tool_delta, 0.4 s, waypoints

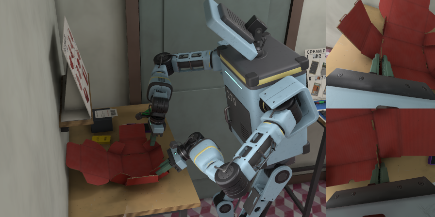R -49 1029 1473, -18 98 2, -23 -6 97, 2. L -16 1033 1268, -79 60 -15, -20 -2 98, 9. Base. Camera 1089, 0 50 87, 100 0 0

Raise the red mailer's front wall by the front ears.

R499500502500499500515 L500500500500499500494 B500500500
